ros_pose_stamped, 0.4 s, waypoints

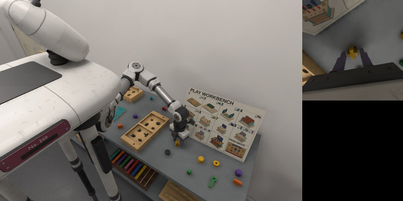R 543 -262 848, 0 1 -100, -26 -96 -1, 41. Base. Camera -55 -526 1651, 63 48 -61, 59 -81 -3
pose: {position: {x: 0.5426, y: -0.2620, z: 0.8479}, orientation: {x: -0.991, y: 0.132, z: 0.000, w: 0.003}}
gripper: {position: 0.0415}
base: {forward: 0.0000, left: 0.0000, turn_left: 0.000}

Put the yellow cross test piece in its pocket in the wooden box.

pose: {position: {x: 0.5427, y: -0.2619, z: 0.8505}, orientation: {x: -0.991, y: 0.132, z: 0.001, w: 0.002}}
gripper: {position: 0.0227}
